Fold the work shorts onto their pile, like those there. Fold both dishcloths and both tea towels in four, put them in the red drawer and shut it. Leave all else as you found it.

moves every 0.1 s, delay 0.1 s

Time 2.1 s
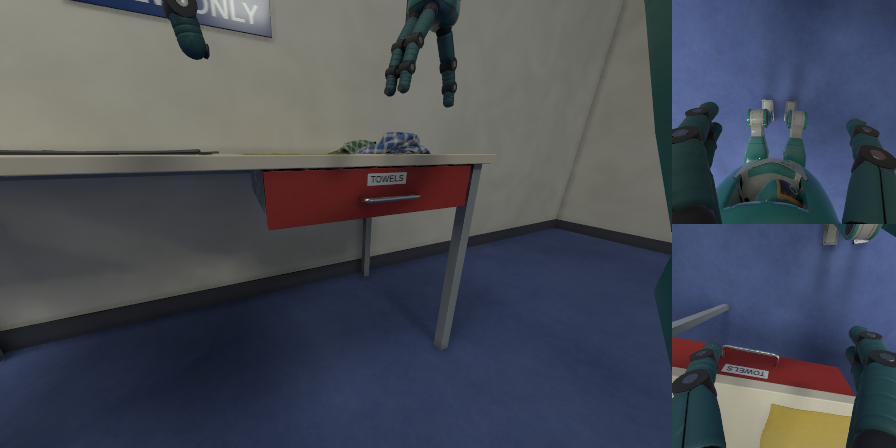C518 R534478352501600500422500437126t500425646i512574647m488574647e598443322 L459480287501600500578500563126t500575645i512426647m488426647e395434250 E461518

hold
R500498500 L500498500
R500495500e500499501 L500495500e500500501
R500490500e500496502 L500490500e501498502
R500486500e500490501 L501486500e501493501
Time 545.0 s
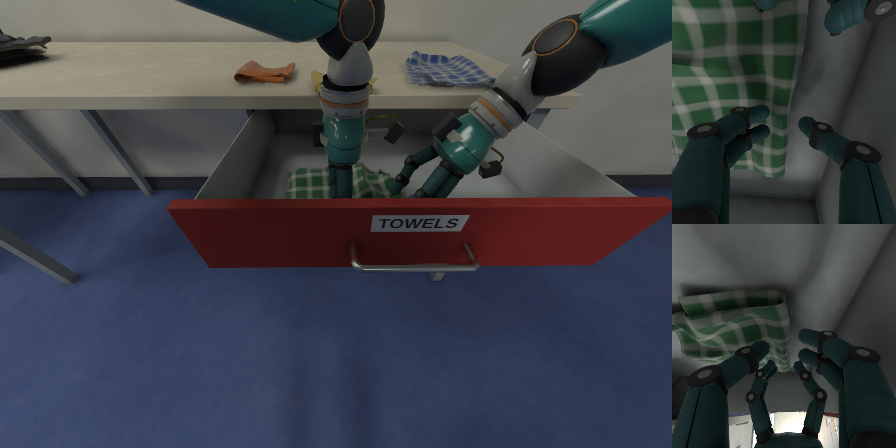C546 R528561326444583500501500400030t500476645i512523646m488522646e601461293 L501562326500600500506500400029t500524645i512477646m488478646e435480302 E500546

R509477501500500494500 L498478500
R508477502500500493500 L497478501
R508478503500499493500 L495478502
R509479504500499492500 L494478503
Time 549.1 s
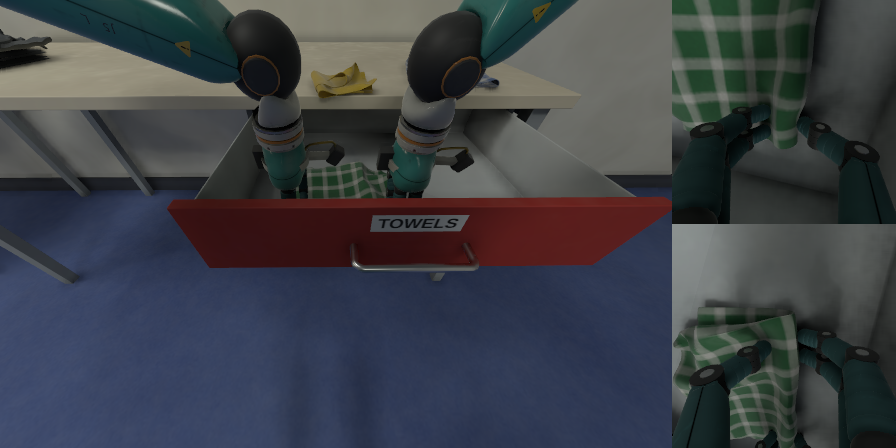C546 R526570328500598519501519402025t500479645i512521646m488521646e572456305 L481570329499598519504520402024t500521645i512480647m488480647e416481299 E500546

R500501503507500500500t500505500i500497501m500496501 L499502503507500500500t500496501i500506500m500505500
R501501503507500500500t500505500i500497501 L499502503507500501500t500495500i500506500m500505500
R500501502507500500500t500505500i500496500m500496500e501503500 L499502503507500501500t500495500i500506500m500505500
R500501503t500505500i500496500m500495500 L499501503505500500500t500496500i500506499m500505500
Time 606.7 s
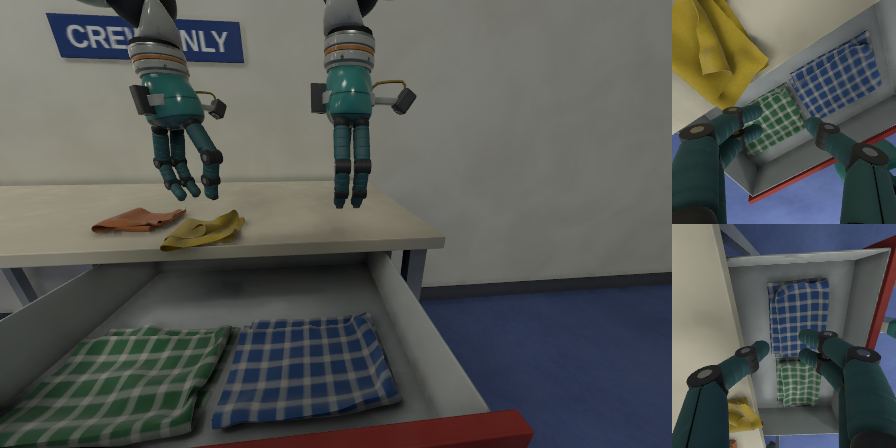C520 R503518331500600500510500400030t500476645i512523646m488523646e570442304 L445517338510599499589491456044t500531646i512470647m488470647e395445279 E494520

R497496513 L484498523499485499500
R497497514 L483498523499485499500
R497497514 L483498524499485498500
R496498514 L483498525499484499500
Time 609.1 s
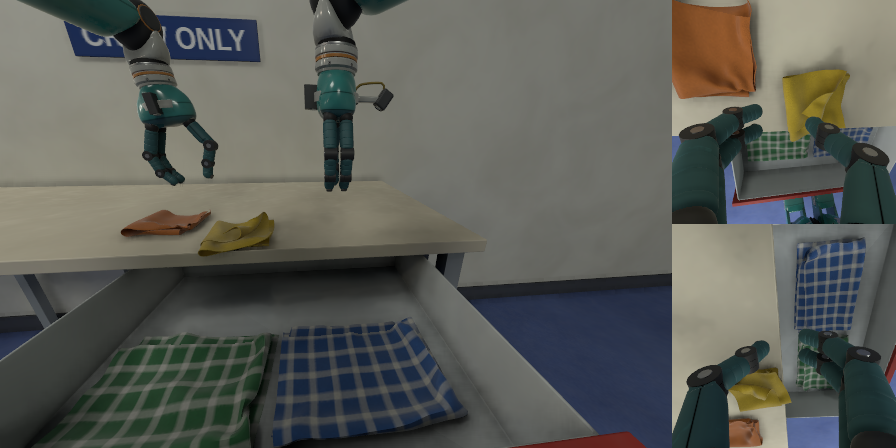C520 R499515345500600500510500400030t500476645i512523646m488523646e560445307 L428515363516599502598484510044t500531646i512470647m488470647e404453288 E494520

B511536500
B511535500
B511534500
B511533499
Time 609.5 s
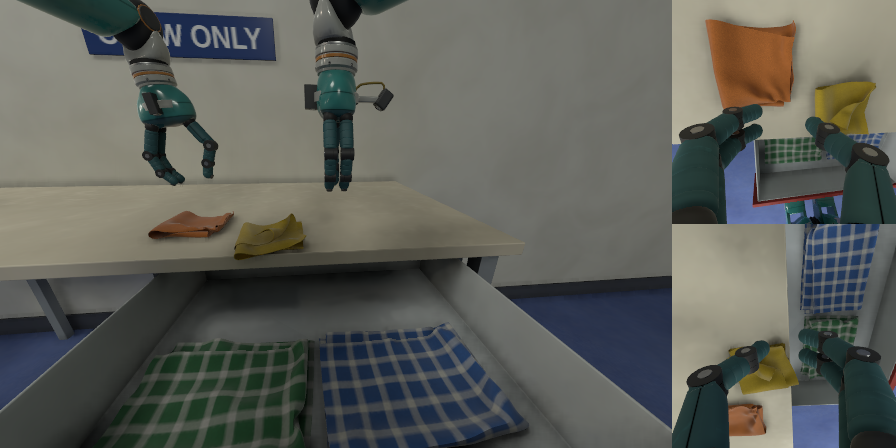C520 R499515345500600500510500400030t500476645i512523646m488523646e562445306 L428515363516599502598484510044t500531646i512470647m488470647e406453288 E494520

B510530499
B508527500
B507523500
B506519500
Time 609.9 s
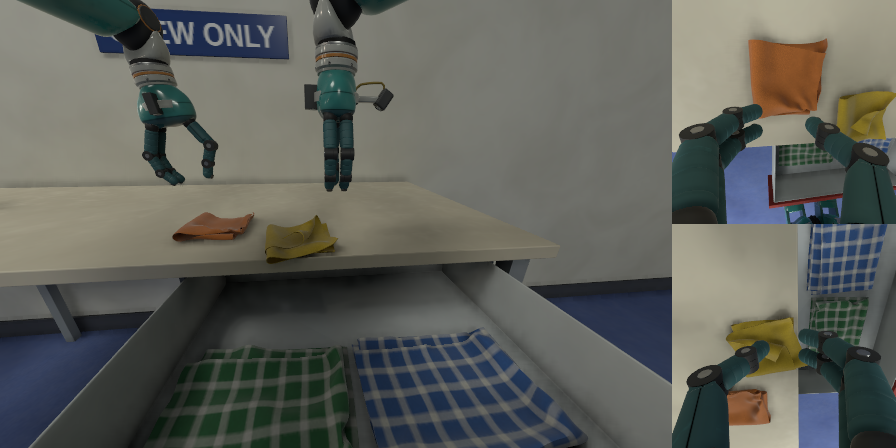C520 R499515345500600500510500400030t500476645i512523646m488523646e562445306 L428515363516599502598484510044t500531646i512470647m488470647e407453288 E494520

B505514500
B503510500
hold
hold
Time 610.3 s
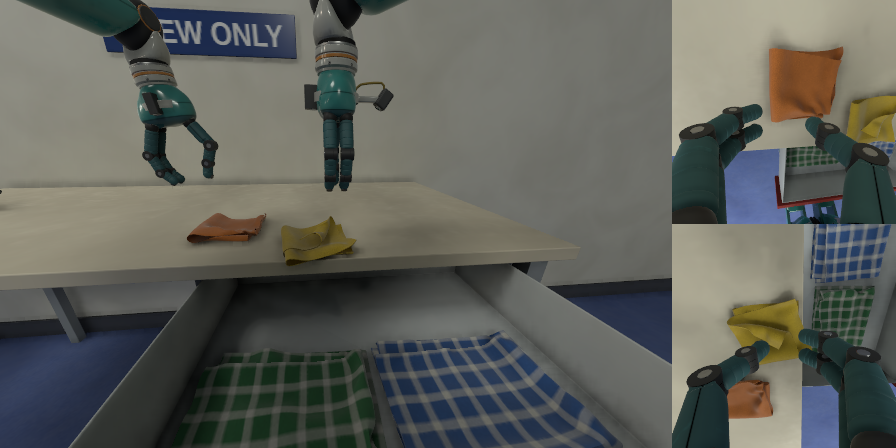C520 R499515345500600500510500400030t500476645i512523646m488523646e562445306 L428515363516599502598484510044t500531646i512470647m488470647e407453288 E494520

hold
hold
hold
hold
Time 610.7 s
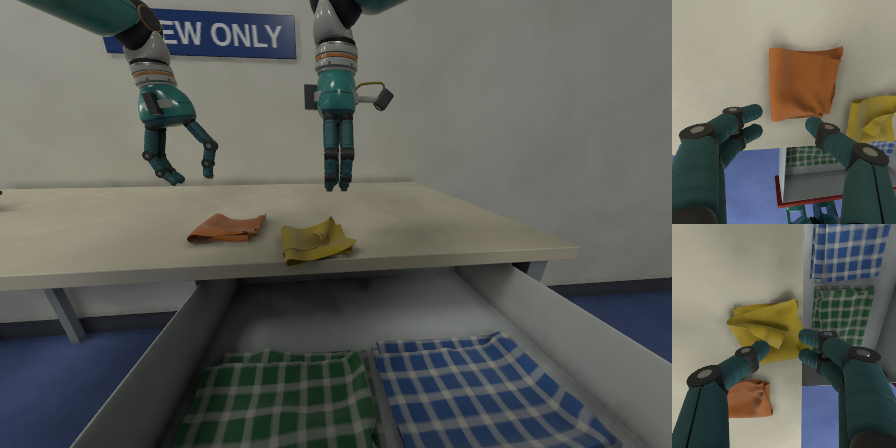C520 R499515345500600500510500400030t500476645i512523646m488523646e562445306 L428515363516599502598484510044t500531646i512470647m488470647e406453288 E494520

hold
R500500500t500499500i500501500m500501500
R498500500499497499500t500490500i500510500m500510500 Lt500503500i500497500m500498500
R495500501498492499500t500482500i500518500m500518500 L500500501
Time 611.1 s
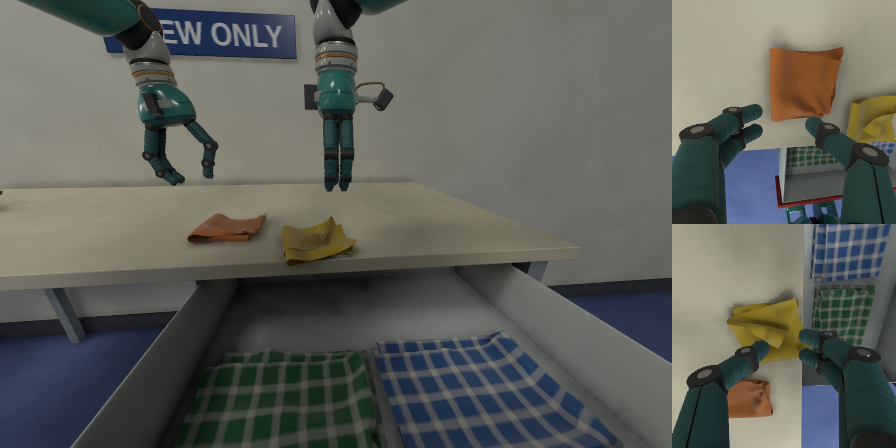C520 R499515345500600500510500401031t500475645i512524646m488524646e562445306 L428515363516599502598484510044t500531646i512470647m488470647e406453288 E494520

R492501502498488498500t500476500i500524500m500524500 L501501501t500502500i500498500
R491501502498485497500t500477500i500524500m500524500 L502502501
R490501501497484497500i500516500 L502502501
R491501501497484497500 L501503501
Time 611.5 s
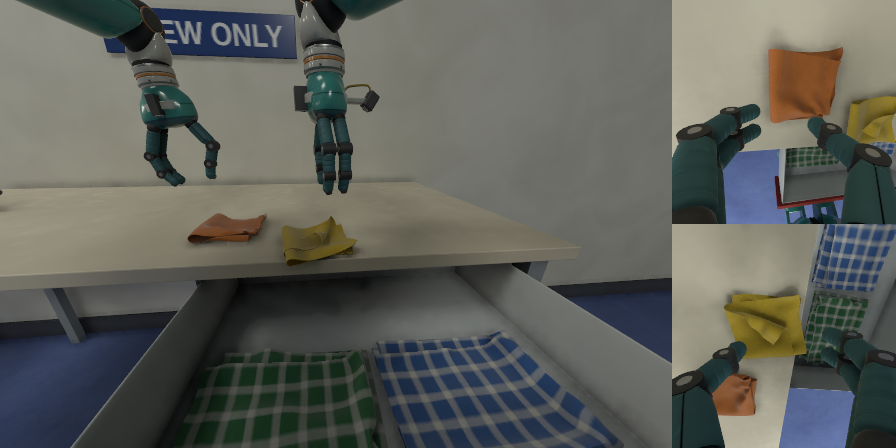C520 R496515346504600496530495405084t500449646i512550647m488550647e556447307 L429515363516599502598484510048t500533646i512468647m488468647e407453288 E494520

R492502501497484497500 L501504501
R493502501497484496500 L501504501
R494503501497484496500t500499500 L501504501
R494503501497484497500 L501505501
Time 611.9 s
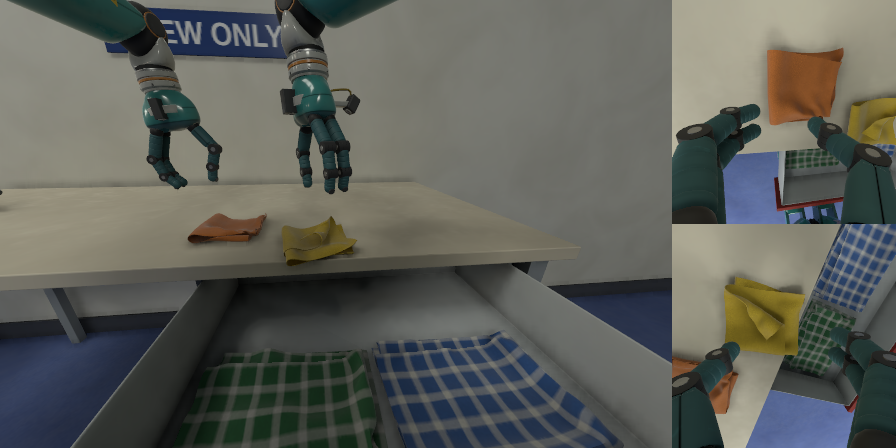C520 R492516346512599492554487417093t500444646i512555647m488555647e545450307 L429517364516599502598484510048t500533646i512468647m488468647e408454289 E494520

R495503501497484497500 L501506501
R495504500497484497500 L501506501500500501500
R495505500497484497500 L501506501
R496505500498484497500 L501507501
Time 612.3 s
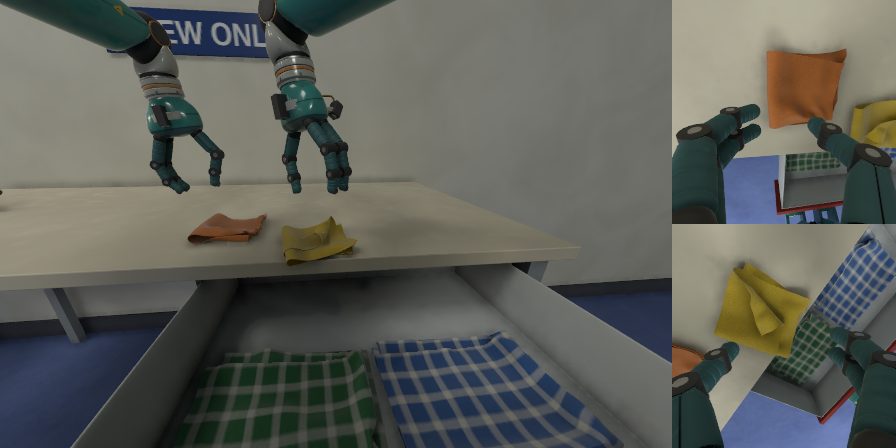C520 R490518346517598491570481431094t500444646i512555647m488555647e540452306 L430520364515599502598485510048t500533646i512468647m488468647e408456289 E494520

R497505500498484497500 L500508500
R497505500497484497500 L500509500
R497506500497484497500 L500510501
R498506500497484497500 L501510501
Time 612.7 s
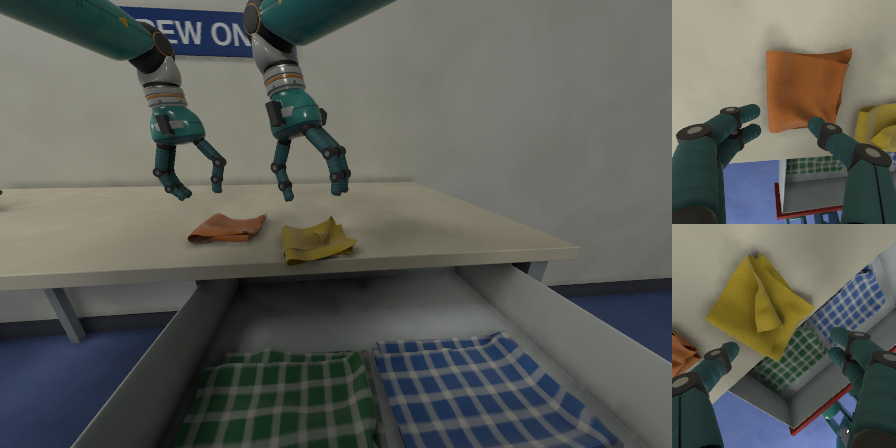C520 R489520346524597492584475452094t500444646i512555647m488555647e533455305 L430523364515599502598485510048t500533646i512468647m488468647e409457290 E494520

R499506500497484496500 L501509500
R499507500497484496500 L501510500
R499507500497484497500 L500511500
R499508499497485497500 L500512500
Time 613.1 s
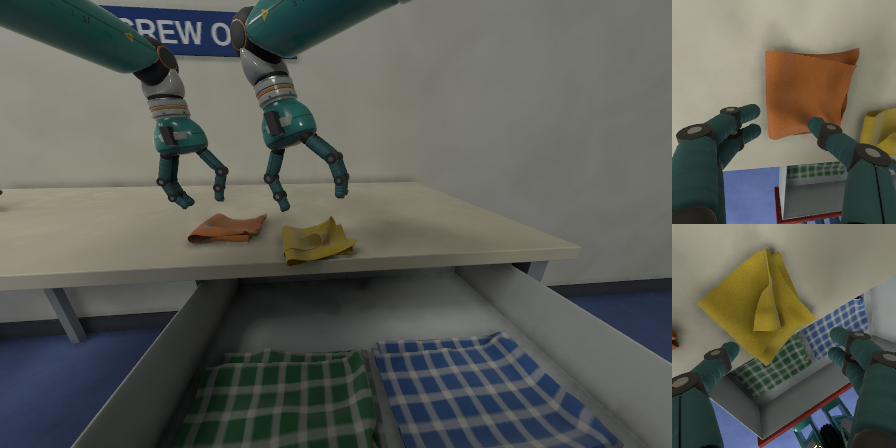C520 R489523346532595494592468478094t500444646i512555647m488555647e527458303 L430528364515599502598485510048t500533646i512468647m488468647e409460290 E494520

R500513500498490498500 L500515500
R501519499499495499500 L500519500
R504523499 L500521501
R505524498 L500521501
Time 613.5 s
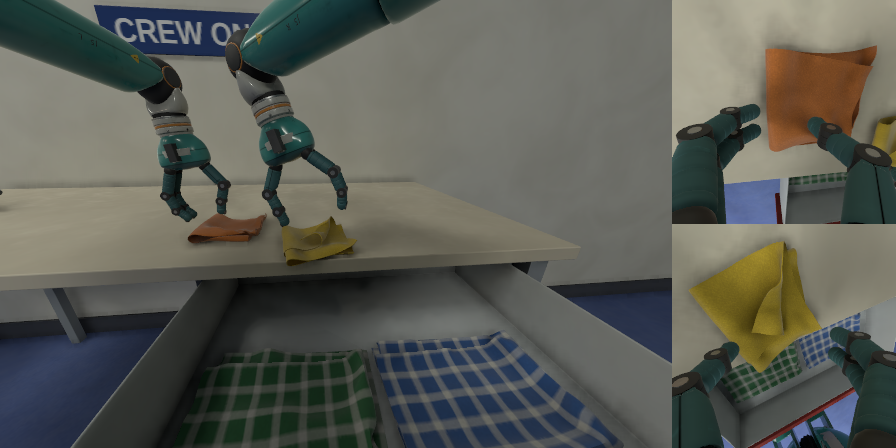C520 R489529346534594495593465489094t500444646i512555647m488555647e526461303 L430535364515599502598485510048t500533646i512468647m488468647e410463291 E494520

R506518498 L500517500
R505510499 L500510500
R503505499 L500504500
hold
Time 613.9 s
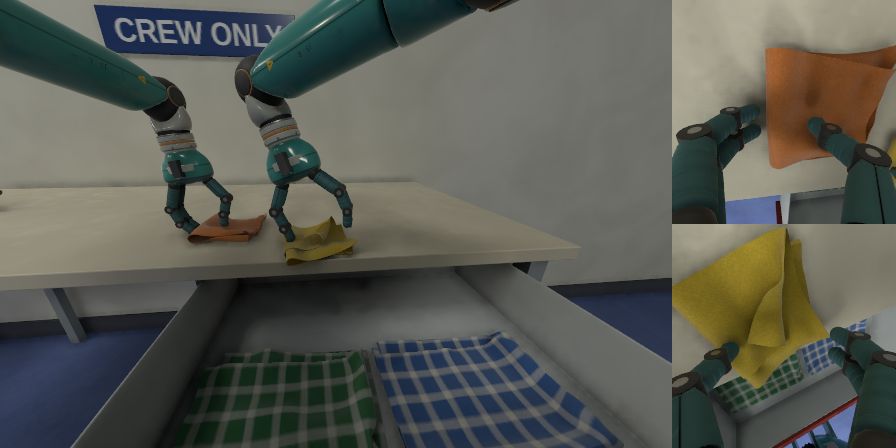C520 R491536345534594495593465488094t500444646i512555647m488555647e529465304 L430541365515599502598485510048t500533646i512468647m488468647e411468291 E494520

hold
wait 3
R499499501
hold
hold
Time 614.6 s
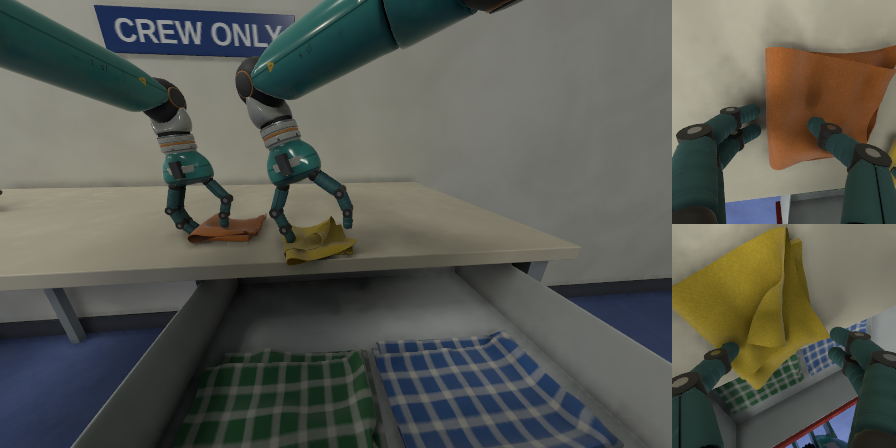C520 R491536345534594495593465488094t500444646i512555647m488555647e529465304 L430542365515599502598485510048t500533646i512468647m488468647e411468291 E494520

hold
R501500500500500499500 L502501500499500502500t500495500i500505500m500506500
R502500500500500498500 L504501500499500503500
R503500500500500498500 L505501500500500503500t500495500i500505500m500506500
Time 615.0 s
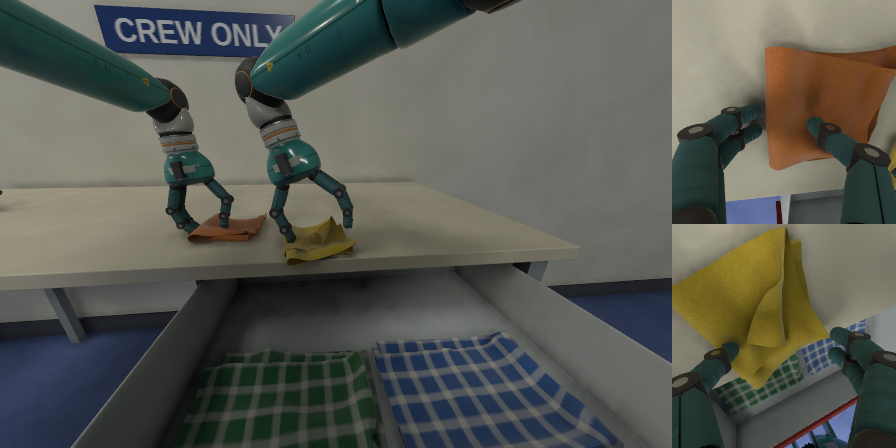C520 R492536345536593495593464488094t500444646i512555647m488555647e528465304 L431542365513599501599487510041t500530646i512471647m488472647e412468292 E494520

R503500500500500497500 L504501501500500503500t500495500i500505500m500506500
R503500500500500497500 L503501501t500495500i500505500m500506500
R504501499500500497500 L503500500t500495500i500505500m500506500
R505500500 L503500500500500498500t500495500i500505500m500506500
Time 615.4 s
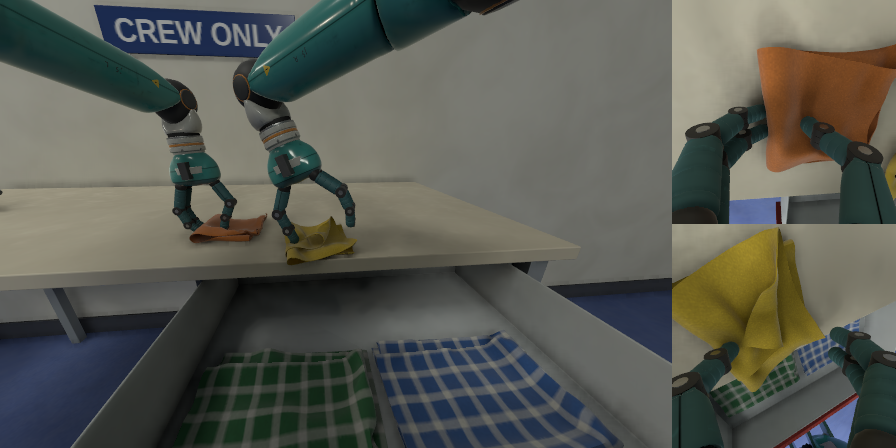C520 R493536345539592495591461488094t500444646i512555647m488555647e527465303 L432542365510599501599490510031t500525646i512476647m488478647e414468292 E494520

R505500500499500498500 L503500501500500497500t500495500i500505500m500506500
R506500500 L503500500500500496500t500495500i500505500m500506500
R506500499500500499500 L503500500501500496500t500495500i500505500m500506500
R507499499500500499500 L503500500501500495500t500495500i500505500m500506500
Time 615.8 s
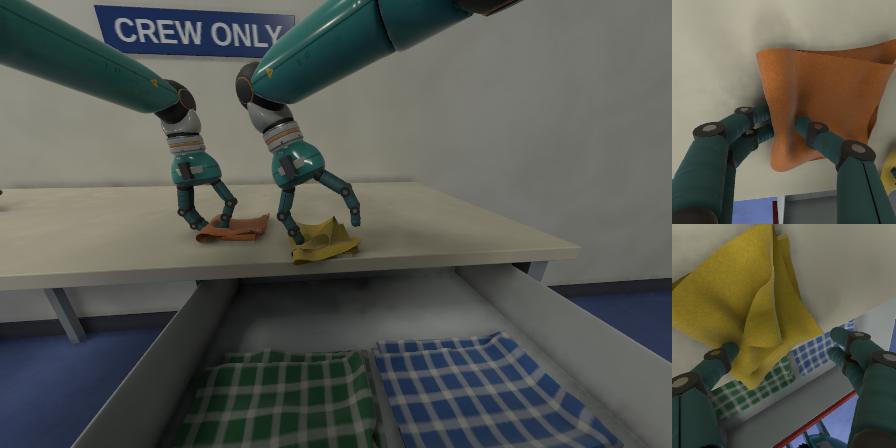C520 R496536345541591495590458488094t500444646i512555647m488555647e529465304 L434542365515599502598485510017t500518646i512482647m488485647e413468292 E494520

R507499499500500498500 L503500500500500495500t500495500i500505500m500506500
R508500499 L502500501500499497500t500495500i500505500m500506500
R508500499 L503500501t500495500i500505500m500506500
R508499499 L503500500500500502500t500495500i500506500m500506500
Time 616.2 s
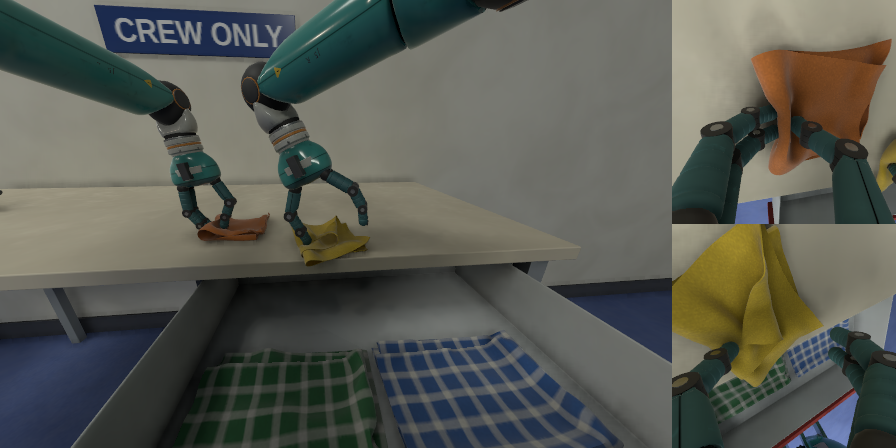C520 R499536345543590495589457489094t500444646i512555647m488555647e531464305 L435542365520598502597480511007t500513646i512487647m488491647e412469292 E494520

R507499499 L503499500500500503500t500495500i500506500m500507499
R506500499 L502499500500500503500t500494500i500506500m500507499
R507500500 L501500500t500493499i500507499
R507500499 Lt500498499i500508499
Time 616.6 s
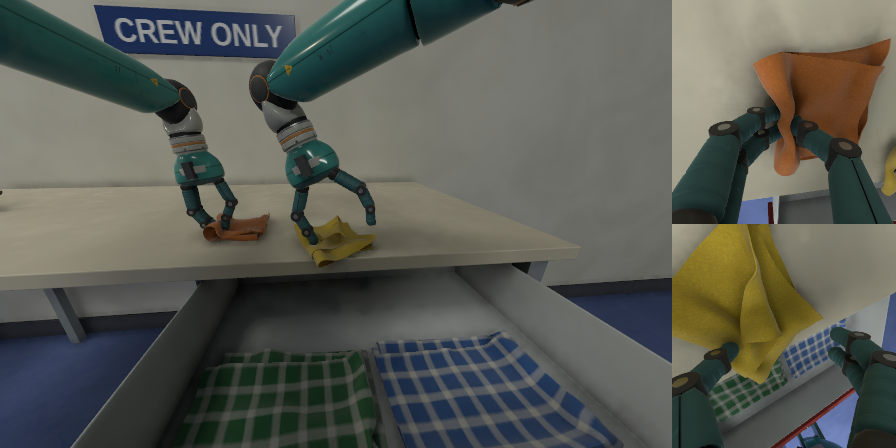C520 R502535344543590495589457488094t500444646i512555647m488555647e536463306 L436542365516599502598484510001t500511647i512492648m488494649e413468292 E494520

R507499499 Lt500498498i500508499m500504498
R507499499 Lt500491496i500506497m500508496
R506499499 Lt500486495i500507496m500510496
R504500500 Lt500484494i500508495m500512495
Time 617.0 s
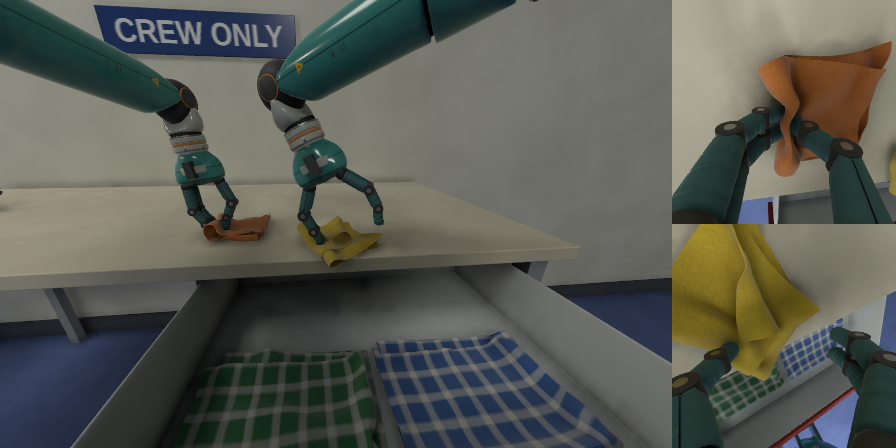C520 R505535344543590495589457489094t500444646i512555647m488555647e539462307 L436542365516599502598484511000t500511647i512494648m488495648e413468292 E494520

hold
hold
R500500500
R500499500 L500500500
R500493500 L500498500500500498500
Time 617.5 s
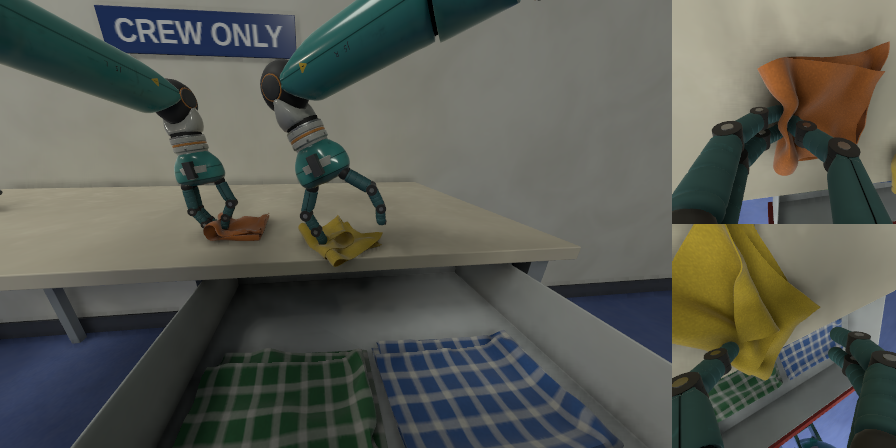C520 R505535344543590495589457488094t500444646i512555647m488555647e540461307 L436542365516599502598484511000t500509647i512494647m488495648e413468292 E494520

R499486500500500501500 L499496500500500495500
R499481500500500502500 L497493500501500491500
R500478500500500503500 L497490499502499488500
R506480501500500503500 L497488498502497488500
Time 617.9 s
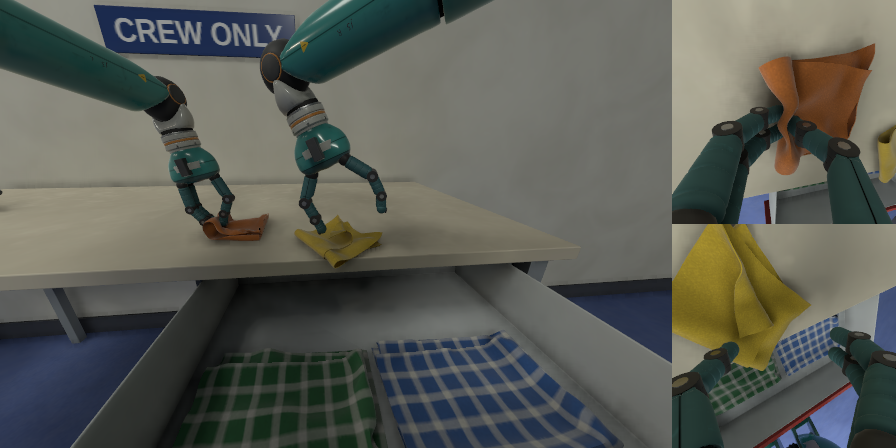C520 R505529344541591495590459488094t500444646i512555647m488555647e541458307 L435539365526596503596474511000t500509647i512494647m488495648e411469291 E494520

R513483502501500503500 L497486498502495489500
R521486503501500503500e526485501 L497484497501494490500
R527489504500500503500e532486499 L496483496501494490500
R525493504500500503500e527491500 L496487497501496492500
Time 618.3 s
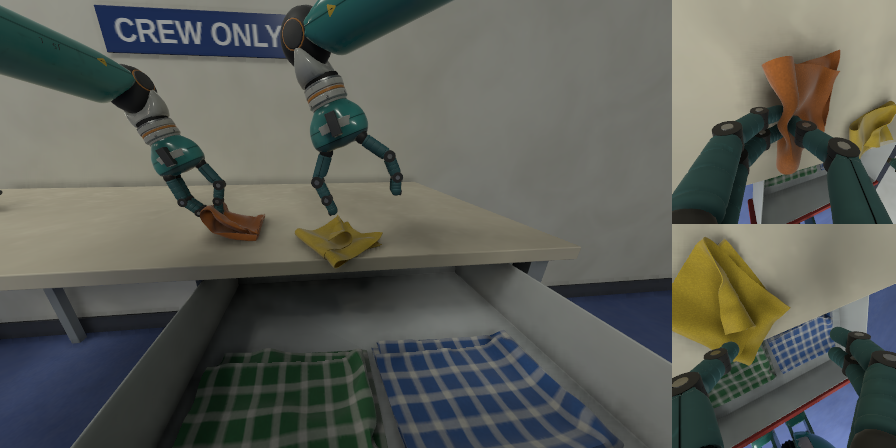C520 R512522345537593496592463488094t500444646i512555647m488555647e550452308 L434532364541591508589458517000t500509647i512494647m488495648e402468287 E494520

R517497502500500502500 L497491498501497495500
R509500501
hold
hold
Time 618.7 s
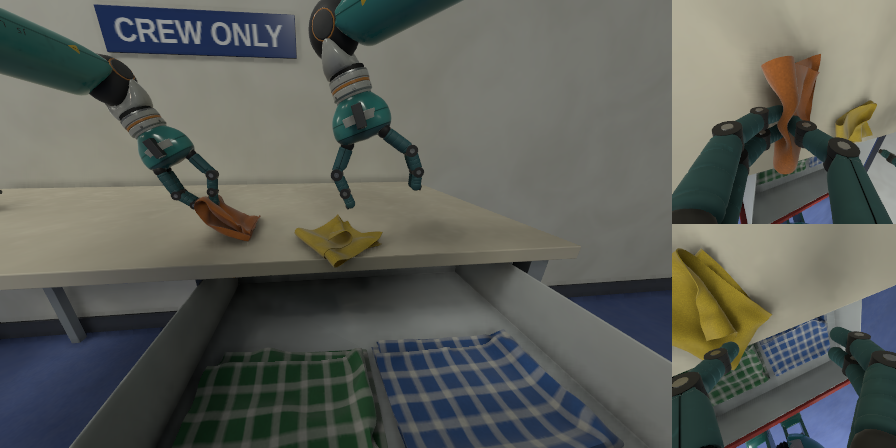C520 R518520346534594496593466488094t500444646i512555647m488555647e559449307 L433529363546588511586452520000t500509647i512494647m488495648e396466284 E494520

R500500500
hold
L500499500500500499500
L500498498501498498500
L500496496501494497500
L502492493502491495500e480491485
